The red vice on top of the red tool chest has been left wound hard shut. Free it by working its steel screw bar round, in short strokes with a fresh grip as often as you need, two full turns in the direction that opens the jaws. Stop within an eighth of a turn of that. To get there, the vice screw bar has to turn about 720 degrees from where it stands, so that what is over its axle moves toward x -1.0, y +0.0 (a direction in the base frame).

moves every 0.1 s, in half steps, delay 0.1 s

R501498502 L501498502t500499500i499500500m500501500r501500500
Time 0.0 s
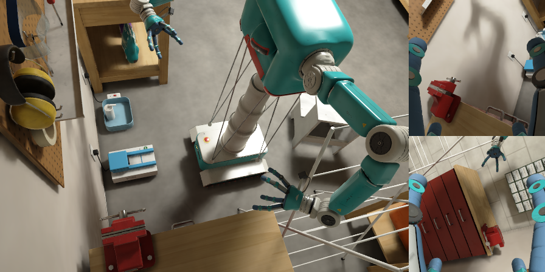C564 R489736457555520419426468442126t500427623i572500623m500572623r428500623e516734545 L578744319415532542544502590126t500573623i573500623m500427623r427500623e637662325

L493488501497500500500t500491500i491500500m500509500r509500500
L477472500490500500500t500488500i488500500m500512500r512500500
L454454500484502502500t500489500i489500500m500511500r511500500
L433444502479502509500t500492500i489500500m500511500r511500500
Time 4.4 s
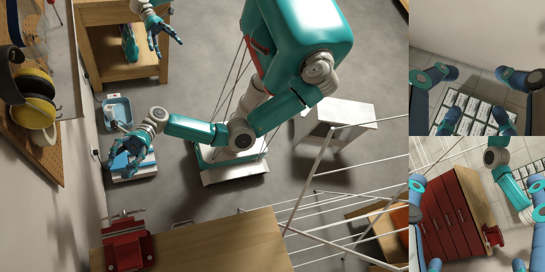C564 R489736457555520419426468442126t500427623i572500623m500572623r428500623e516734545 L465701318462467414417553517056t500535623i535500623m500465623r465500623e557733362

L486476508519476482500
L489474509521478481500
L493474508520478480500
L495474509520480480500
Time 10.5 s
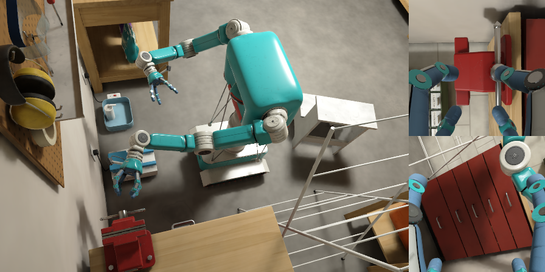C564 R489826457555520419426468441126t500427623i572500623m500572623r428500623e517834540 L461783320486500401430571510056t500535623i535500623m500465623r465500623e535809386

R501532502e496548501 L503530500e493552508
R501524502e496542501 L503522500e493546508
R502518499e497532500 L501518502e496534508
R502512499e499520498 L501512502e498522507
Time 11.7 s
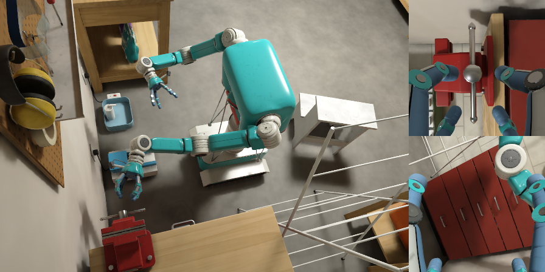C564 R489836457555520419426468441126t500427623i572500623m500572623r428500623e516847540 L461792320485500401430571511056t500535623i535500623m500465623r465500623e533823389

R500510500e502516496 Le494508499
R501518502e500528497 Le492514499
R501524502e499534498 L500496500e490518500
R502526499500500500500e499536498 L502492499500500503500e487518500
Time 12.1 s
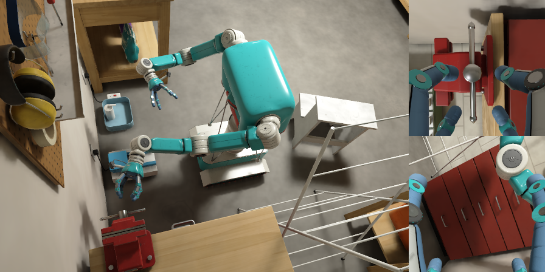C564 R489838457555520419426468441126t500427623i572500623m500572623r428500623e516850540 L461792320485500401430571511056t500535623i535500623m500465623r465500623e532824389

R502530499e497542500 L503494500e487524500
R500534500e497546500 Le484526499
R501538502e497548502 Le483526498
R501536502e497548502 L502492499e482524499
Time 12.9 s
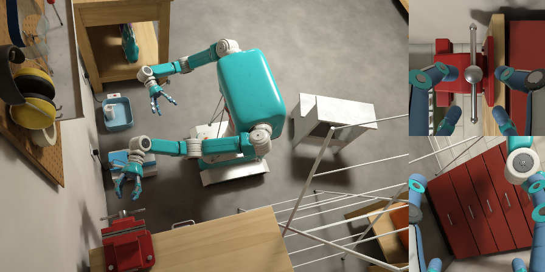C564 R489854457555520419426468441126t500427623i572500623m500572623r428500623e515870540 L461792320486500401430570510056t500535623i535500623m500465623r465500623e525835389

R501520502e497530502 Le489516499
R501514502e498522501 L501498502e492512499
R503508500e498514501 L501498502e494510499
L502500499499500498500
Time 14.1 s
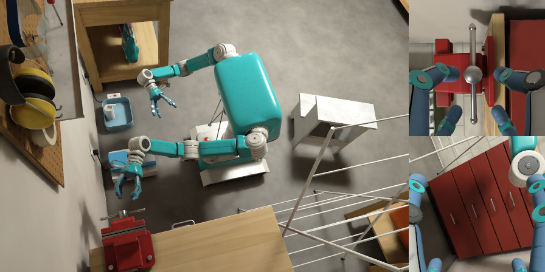C564 R489861457555520419426468441126t500427623i572500623m500572623r428500623e513877541 L461792319488500401430571508051t500532623i532500623m500468623r468500623e522837388

L488494459500476497500t500492498i489500497m500511497r511500497
L497494457499480498500t500498499i497500499m500503499r503500499
L503494462499488498500t500493498i491500497m500509497r509500497
L507498469t500496501i498500501m500502501r502500501
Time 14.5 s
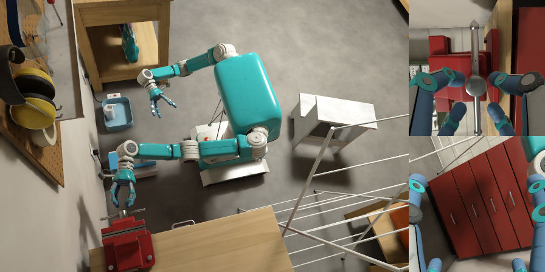C564 R489861457555520419426468441126t500427623i572500623m500572623r428500623e514877541 L459791311503500400430572498038t500526623i526500622m500474622r474500622e520822380

L506498478t500494501i495500501m500505501r505500501
L505498486t500492497i488500496m500512496r512500496
L504498492t500497500i498500501m500503501r502500501
L502498496500500503500t500501501i502500501m500499501r499500501
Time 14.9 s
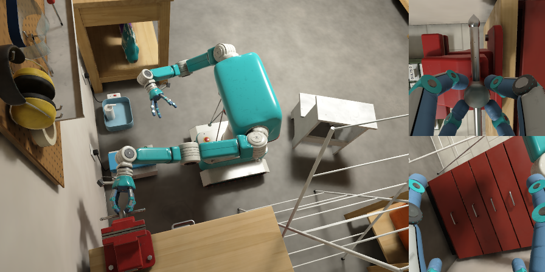C564 R489861457555520419426468441126t500427623i572500623m500572623r428500623e514877541 L460791305506500400431572496029t500520623i521500622m500478622r478500622e520820377

L502498496499500506500t500491497i488500495m500513495r513500495
L502498496499500511500t500482490i475500485m500527484r527500484
L502498499500500520500t500484491i478500488m500524487r524500487
L500498500498500547500t500484491i478500488m500524487r523500487
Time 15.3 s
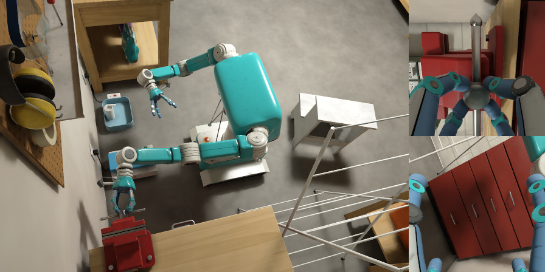C564 R489861457555520419426468441126t500427623i572500623m500572623r428500623e514877541 L460791304506500400429570495025t500518623i519500622m500480623r480500622e520820377

L501498502497498581500t500483490i475500485m500526484r526500485
L501498502493498599500t500481488i472500482m500530481r529500481
L501498502494500603500t500480487i471500481m500531480r530500480
L501498502496500605500
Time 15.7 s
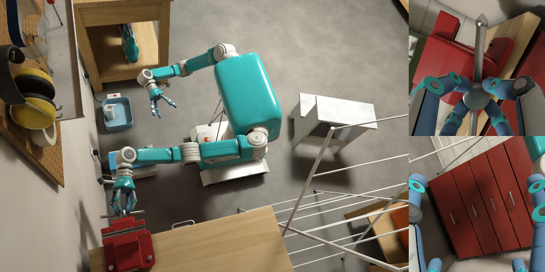C564 R489861457555520419426468441126t500427623i572500623m500572623r428500623e514877541 L460791304507500400403524493024t500517622i518500621m500480622r481500622e520819377

L501500502497500604500t500479487m500531479r531500479
L501500502496500602500
L501502502496500605500
L501502502496500605500i473500483m500532478r532500477
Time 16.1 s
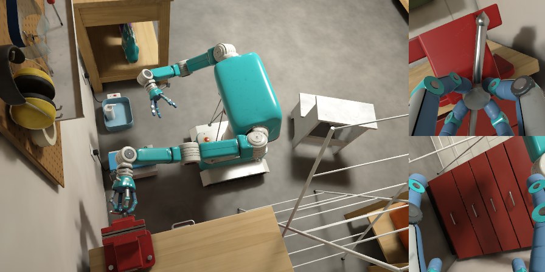C564 R489861457555520419426468441126t500427623i572500623m500572623r428500623e514877541 L460791305507499400410458494023t500517622i517500620m500480622r480500622e520819377

L498502501497500604500
L498502501497500604500
L498502501496502605500
L497504500496502605500
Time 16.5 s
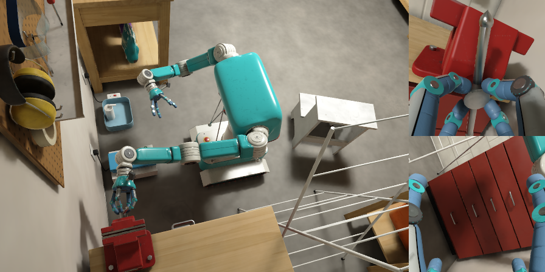C564 R489861457555520419426468441126t500427623i572500623m500572623r428500623e514877541 L460791305508499400473404499023t500516621i517500620m500480622r480500623e520819377

L496502501497502604500t500481489i473499484m499533477r533499476
L496502501497502604500
L496502501496502602500t500482489i473499483m499534475r532499476e504506495
L494502499497502571500i472499483r532499477
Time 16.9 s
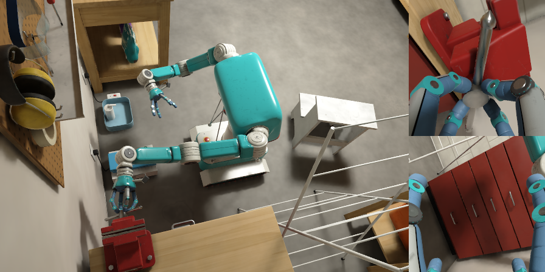C564 R489861457555520419426468441126t500427623i572500623m500572623r428500623e514877541 L461791305508499400548412505023t500515620i517500620m500479623r481500622e520819377

L496502498499504528500i472499483m499534475r532499477
Lt500483490i472499482m499534475r531499477
Li472498482r531498477
Lt500485492i476498486m499531480r528498482
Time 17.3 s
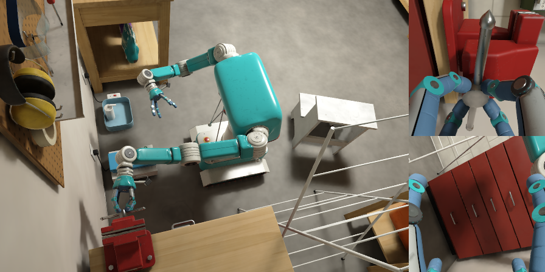C564 R489861457555520419426468441126t500427623i572500623m500572623r428500623e514877541 L461791305508499400573432506022t500515620i517500620m500479623r481500622e520820377

L494500502t500494497i489499495m500514493r513499494
L492500506t500501500i500500501m500499500r499500500
L490500523501504489500t500502500i501500500m500498500r498500500
L488500540502504473500t500502500i502500500m500497500r497500500
L491500535506502442500i501500499
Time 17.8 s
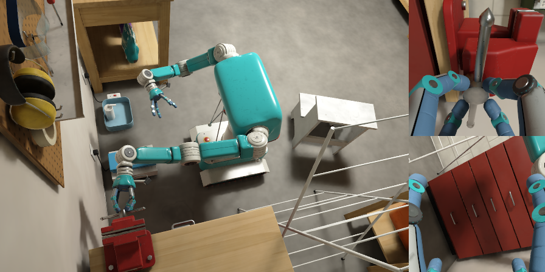C564 R489861456555520419426468441126t500427623i572500623m500572623r428500623e514877541 L460791307507499400571430506027t500519621i520500622m500478623r480500622e520820378

L499496516506500409500t500503501i503500500m500497500r496500500
L501496504506502394500t500505502i504500501
L500498503506502391500t500505502i504500502r497500501
L501496502505502389500t500504502
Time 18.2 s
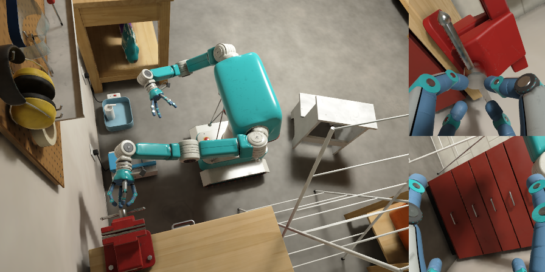C564 R489861457555520419426468441126t500427623i572500623m500572623r428500623e514877541 L458791312507500400529404502031t500520621i521500621m500475623r477500622e520819380

L501496502505502389500t500503501i502500501
L503498500507502388500
L503496500506502391500i501500500
L503496500506502391500
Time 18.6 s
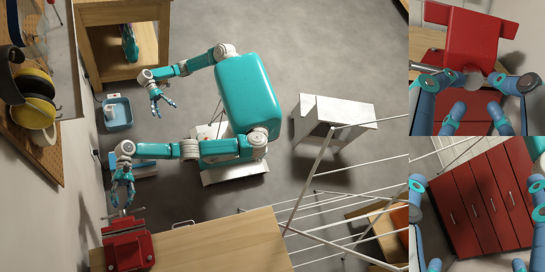C564 R489861457555520419426468441126t500427623i572500623m500572623r428500623e514877541 L458791312506500400440420496037t500525623i525500623m500474623r474500623e520820381

L501496502505502389500
L501496502505502389500e501502494
L502498499505502389500
L503498498506500391500
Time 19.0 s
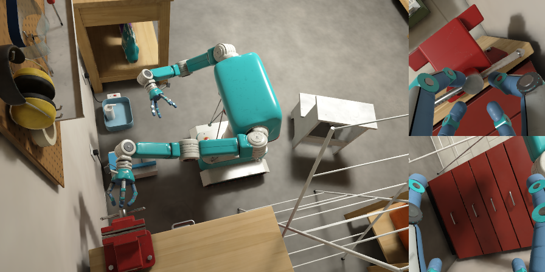C564 R489861457555520419426468441126t500427623i572500623m500572623r428500623e514877541 L458791312506500400401491494037t500525623i525500623m500474623r474500623e520820381

L503496500506502394500t500497500i498500500m500503500r503500500
L506496488505502415500t500495500i495500500m500505500r506500500
L509500470503500445500t500495500m500505500
L510498467501500466500t500495500i495500500m500505500r506500500
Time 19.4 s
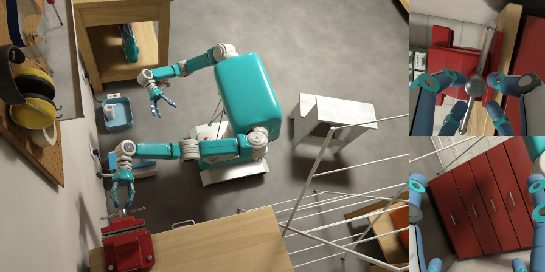C564 R489861457555520419426468441126t500427623i572500623m500572623r428500623e513877541 L458791311506500400421562495033t500523623i524500623m500476623r477500623e520820381

L509496475502500480500t500496500i495500500m500505500r505500500
L505496486t500497498i495500498m500506497r506500497
L504496492500500503500t500494496i490500495m500511495r511500494
L502496496499500511500t500493496i488500494m500512494r512500494
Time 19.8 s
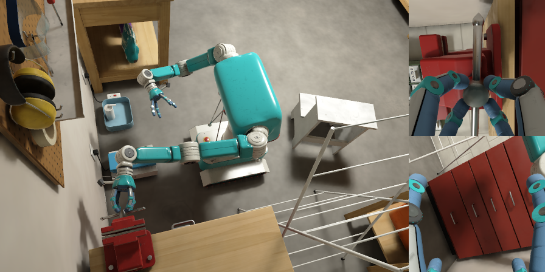C564 R489861457555520419426468441126t500427623i572500623m500572623r428500623e513877541 L460791306507501400434575496026t500519623i520500624m500479624r480500624e520820378

L502496499499500521500t500492497m500512495r513500495
L502496499497500551500t500492497i487500494m500513494r514500494
L502496499495500585500t500491496i486500493m500515493r515500493
L502498499494498603500t500490495i484500492m500516493r516500492
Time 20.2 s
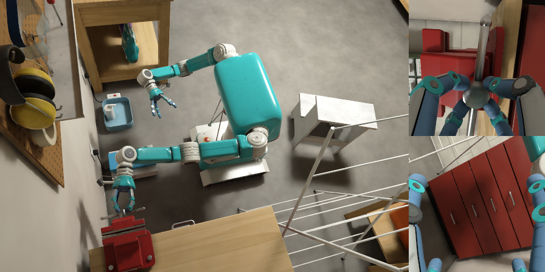C564 R489861457555520419426468441126t500427623i572500623m500572623r428500623e513877541 L460791305507500400420560495025t500518622i520500622m500480623r481500623e520820378

L501498502494498609500t500488494i484500492m500516492r517500491
L501498502494500609500t500487494i484500492m500517492r518500491
L501500502495500608500t500486493i484500492m500518491r520500489
L501500502495500608500t500485492i483500492m500520490r522500488
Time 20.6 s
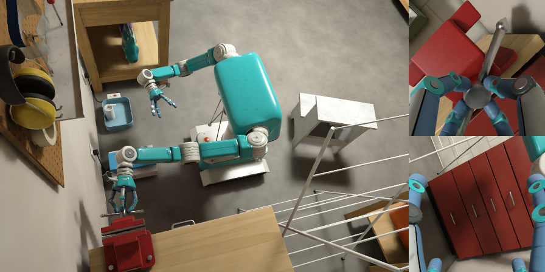C564 R489861457555520419426468441126t500427623i572500623m500572623r428500623e514877541 L460791305507500400400496493025t500519623i518500621m500481622r481500623e520820378

L500502503495498608500r524501487
L500502503495498608500t500484491i483501491m500522488r526501485
L498502501496500609500t500484491i482501491m499523487r527501484
L498502501496500609500t500483491i481501491m499525486r528501483
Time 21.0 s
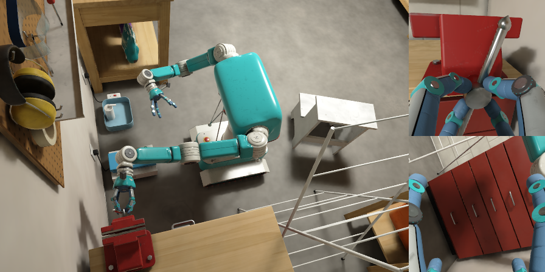C564 R489861457555520419426468441126t500427623i572500623m500572623r428500623e514877541 L460791305507499400433426496024t500518622i517500620m500480623r480500624e520820378

L498500501496500609500m499526484r530501481e501500494
L498500501495500608500t500482490i480501490m499527483r531501480
L498500501495500608500t500481490i479501489m499528482r532501479
L497500502495502608500t500481489i478501488m499529480r533501477
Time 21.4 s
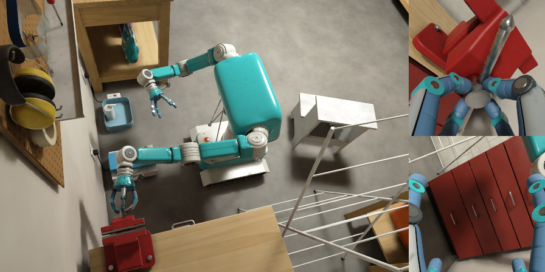C564 R489861457555520419426468441126t500427623i572500623m500572623r428500623e513877541 L460791306507499400517402502024t500518621i516500620m500481623r480500623e520821377

L497498500496502605500t500480489i476501487m498530480r533501477
L497498500498502572500t500480488i475501486m498531479r533501476
L499498498501502530500m498531479
Lt500480489i475501485m498531479r533501476
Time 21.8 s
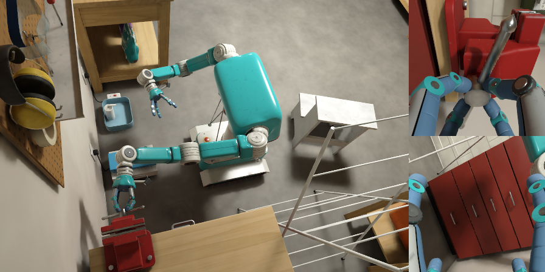C564 R489861457555520419426468441126t500427623i572500623m500572623r428500623e513877541 L460791306508499400573432506023t500517621i517500621m500481623r481500623e520820377

Li474501485m498532478r533501476
Lt500483491i477501487m498528482r530501480
L498498501t500492497i490500496m499513494r514500494
L498498507t500501500i501500500m500499500r499500500
L493498523503504490500t500502500i502500500m500498500r498500500
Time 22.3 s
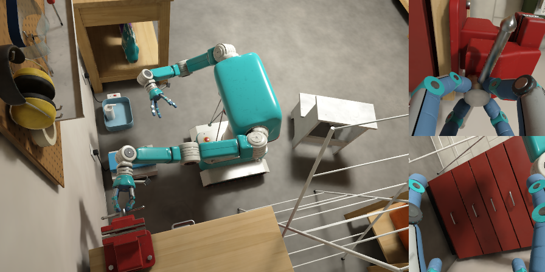C564 R489861457555520419426468441126t500427623i572500623m500572623r428500623e513877541 L460791306508499400578438507024t500518621i518500621m500480623r480500624e520820377

L488498540503502475500t500503500i502500500m500497500r498500500
L490496536504502444500i502500500m500497500r498500500
L498496514506502414500t500502501i504500501m500496500r496500500
L502498503505502399500t500503501i504500501
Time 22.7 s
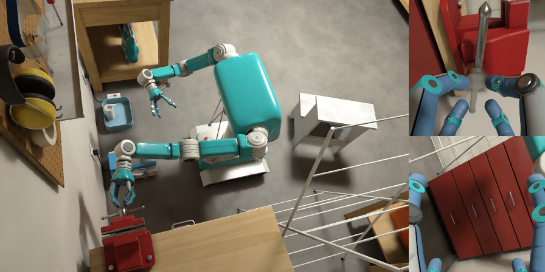C564 R489861457555520419426468441126t500427623i572500623m500572623r428500623e513877541 L458791312507500400555417504031t500521622i520500622m500477623r478500624e520819381

L502496503506502397500t500503501i504500501
L501498502506502397500t500503501i503500501
L501496502506502397500
L503498500504502395500e501502494
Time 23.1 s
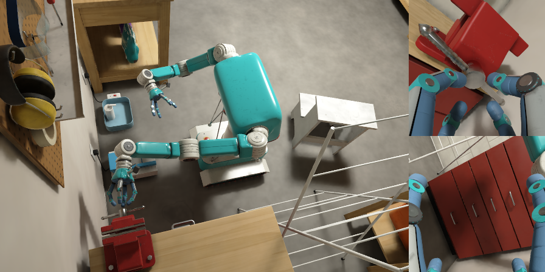C564 R489861457555520419426468441126t500427623i572500623m500572623r428500623e513877541 L458792313506500400480402499036t500525623i524500623m500475623r475500624e520820382

L503496500504502395500t500501500i501500500
L503496498506500397500
L500498500506500397500
L501496502506502397500
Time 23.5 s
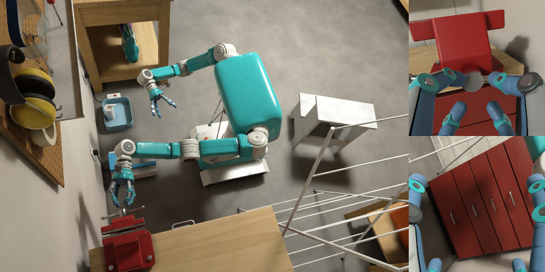C564 R489861457555520419426468441126t500427623i572500623m500572623r428500623e514877541 L458792312507500400417445494037t500526623i525500623m500475623r475500624e520819381

L501496502506502394500
L501496502504502395500
L503496500506502397500
L503498500506502397500
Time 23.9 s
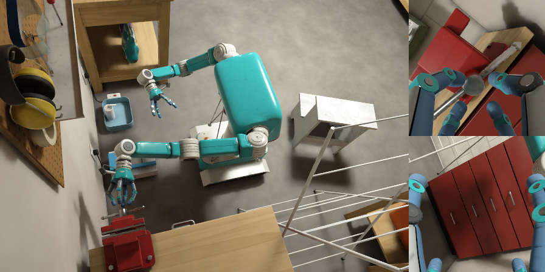C564 R489861457555520419426468441126t500427623i572500623m500572623r428500623e514877541 L458791313506500400402521494037t500526623i525500623m500475623r475500624e520819382

L502496499506502397500t500498500i498500500m500503500r504500500
L505498486506500419500t500495500i495500500m500505500r506500500
L509496470502500448500m500505500r506500500
L511496466501502469500t500495500i495500500m500505500r506500499
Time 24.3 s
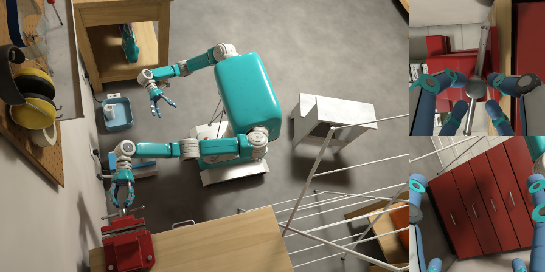C564 R489861457555520419426468441126t500427623i572500623m500572623r428500623e514877541 L458792310507500400436577496031t500523623i523500623m500478623r478500624e520819382

L509498475501500484500t500495500i495500500m500505500e502510480
L505498486t500498499i497500499m500504498r505500498
L502498493501500504500t500493496i488500494m500513493r514500493
L503496498500500513500t500487493i480500489m500522488r522500488
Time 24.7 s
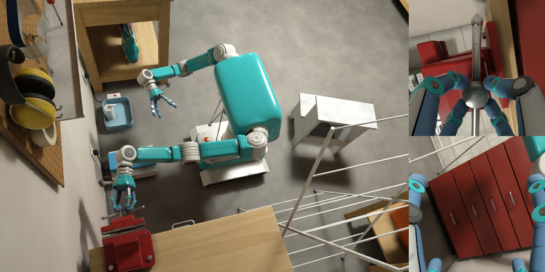C564 R489861457555520419426468441126t500427623i572500623m500572623r428500623e513877541 L460792306507500400445583496027t500519623i520500623m500479624r480500623e520820378

L502498499499500521500t500485492i476500486m500525486r526500486
L502498499497500551500t500483490i473500483m500528483r528500483
L503496500496500586500i473500483m500529483r529500483
L501496502496498605500
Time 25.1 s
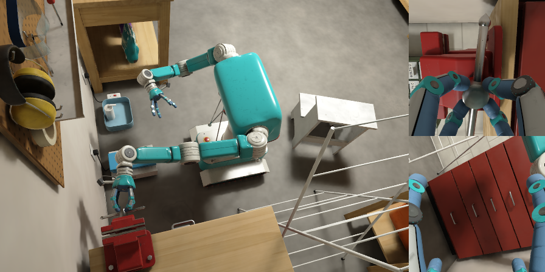C564 R489861457555520419426468441126t500427623i572500623m500572623r428500623e513877541 L460792306506500400423564495024t500517622i519500622m500480622r482500622e520820378

L503496500495498611500t500483490i472500483m500529483r529500482
L503498500495500611500i473500483
L503498500495500611500i474500484r529500481
L503500500495500611500m500528483
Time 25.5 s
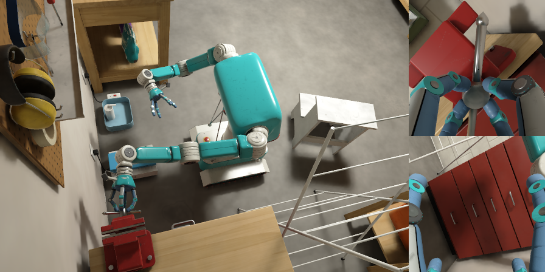C564 R489861457555520419426468441126t500427623i572500623m500572623r428500623e513877541 L459791306506499400401488494024t500518622i518500621m500480622r481500623e520820378

L503500500495500611500
L503500500498500611500i475500486m500529483r531500479
L503502500498500611500
L502502499496500609500
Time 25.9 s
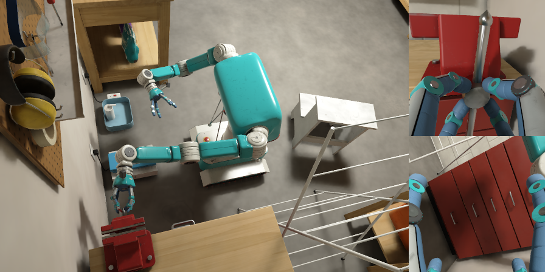C564 R489861457555520419426468441126t500427623i572500623m500572623r428500623e513877541 L460791306507499400441419497023t500517622i517500620m500480622r481500624e520820378

L500502500495500611500i476499487m500530481r532499477
L500502500496500612500
L500502500498500611500
L499502498496502609500i475499486m499532479r533499476
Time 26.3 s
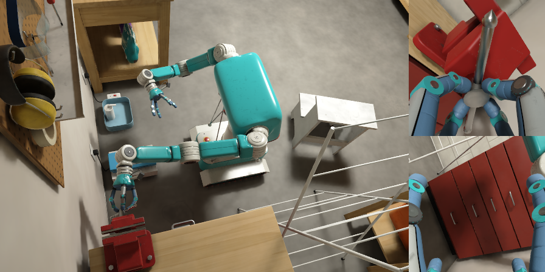C564 R489861457555520419426468441126t500427623i572500623m500572623r428500623e513877541 L460791307507499400509400502023t500516621i517500620m500480623r481500624e520820378

L499502498495502608500t500484491i475499486m499533478r534499476
L499502498498502575500i474499485m499534477r534499475
L499502498501502530500i473499484m499534476r534499475
Li473498485m499535476r534499475
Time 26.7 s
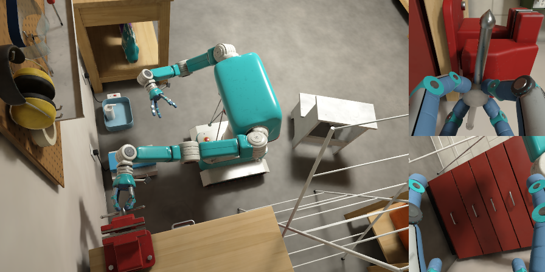C564 R489861457555520419426468441126t500427623i572500623m500572623r428500623e513877541 L460791307507499400573432506023t500515620i517500621m500479624r481500623e520820379

L498502497501502502500i474498485m499535476r534498475
Li474498485m499535475r534498475
Lt500485492i474498485m499534475r534498475
Lt500487494i477498488m499531480r530498480
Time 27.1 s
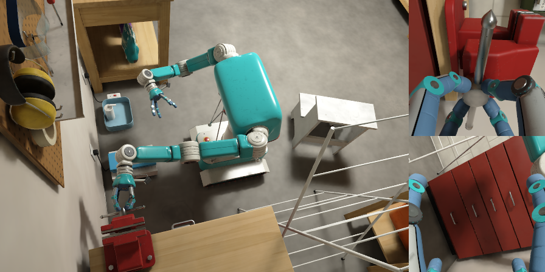C564 R489861457555520419426468441126t500427623i572500623m500572623r428500623e513877541 L460791307508499400574433506022t500515620i517500621m500479624r481500623e520820379

L497502500t500494498i490499496m499514494r514499494
L496502505t500501500i500500501m500499500r499500500
L492502522503504488500t500502500i501500500m500498500r498500500
L487500538503502472500t500502499i502500499m500497499r498500499
L489498534504502446500t500501499i502500499m500496500r498500499e501494507
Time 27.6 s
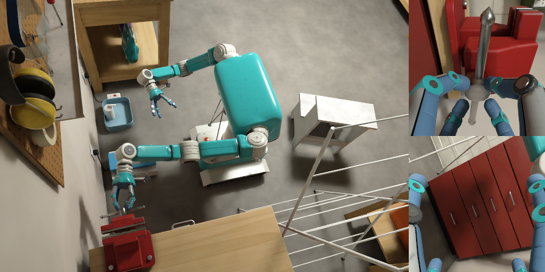C564 R489861456555520419426468441126t500427623i572500623m500572623r428500623e513877541 L459792310507500400569428505027t500519621i519500622m500478624r479500624e520820380

L499494516504502421500t500503501i504500501m500496500r495500500e501502502
L502498503505502405500t500505502i504500502
L501498504505502402500t500505502i504500502
L501498502505502402500i503500501
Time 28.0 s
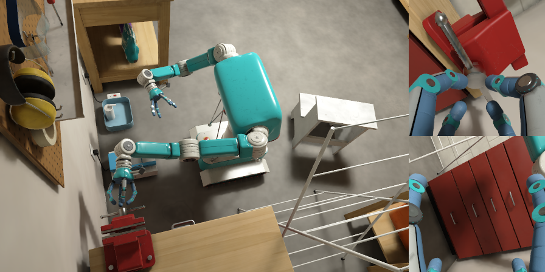C564 R489861457555520419426468441126t500427623i572500623m500572623r428500623e514877541 L458792313506500400516401501035t500522622i523500622m500474624r475500623e520819381

L501496502505502402500t500502501
L501496502505502402500m500500499
L503496500505500402500i501500500
L502496499505500402500t500501500
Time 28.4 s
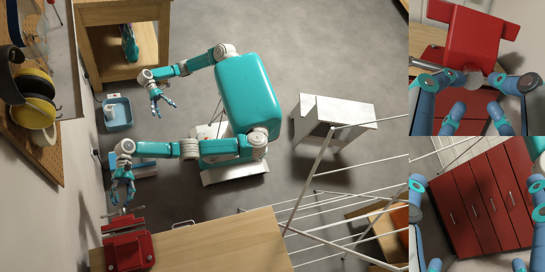C564 R489861457555520419426468441126t500427623i572500623m500572623r428500623e514877541 L458792313506500400445416497037t500525623i525500623m500474623r474500623e520820382

L502496499505502402500
L503496500505502402500
L501498502505502402500
L501496502505502402500
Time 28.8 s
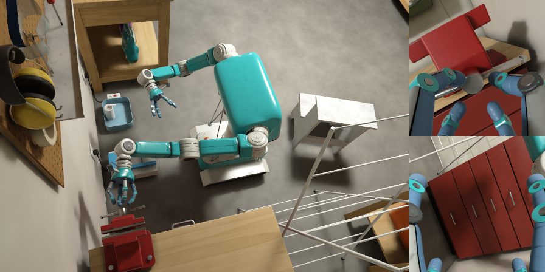C564 R489861457555520419426468441126t500427623i572500623m500572623r428500623e514877541 L458791313506500400406467494038t500526623i526500623m500474623r474500623e520819382

L503496500505500402500
L503498500505500402500e501498494
L502498499506502404500t500498500i498500500m500502500r503500499
L505498486504502424500t500495500i495500500m500509500r506500499
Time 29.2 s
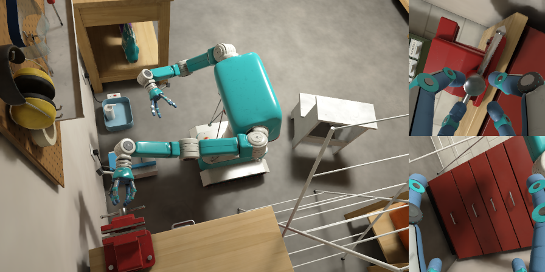C564 R489861457555520419426468441126t500427623i572500623m500572623r428500623e514877541 L458791313507500400408539494038t500526623i526500623m500474623r474500623e520819382

L509496470502500448500m500504500r505500500
L511498466502500470500t500495500i495500500m500505500r504500500
L509496475501500484500t500495500i495500500m500504500r504500500
L505498486501500494500t500499499i498500499m500503499r503500499
